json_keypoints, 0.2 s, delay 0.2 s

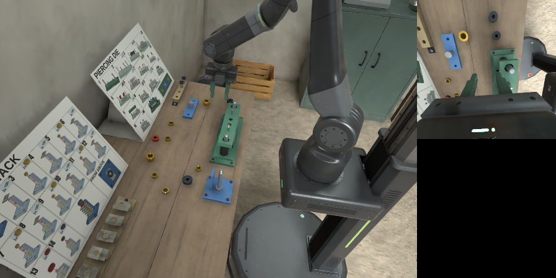R 425 -231 134, 0 0 -100, -100 7 0, 42. Base. Camera 381 665 775, 6 -71 -70, -99 -14 6
{"arm": {"points": [425.9, -230.9, 254.3, 456.3, -232.8, 134.2, 394.5, -228.2, 134.4]}, "base": [0.0, 0.0, 0.000]}

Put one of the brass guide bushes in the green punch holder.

{"arm": {"points": [467.1, -303.3, 204.4, 498.0, -305.9, 84.4, 436.2, -301.4, 84.4]}, "base": [0.0, -0.2, -0.001]}
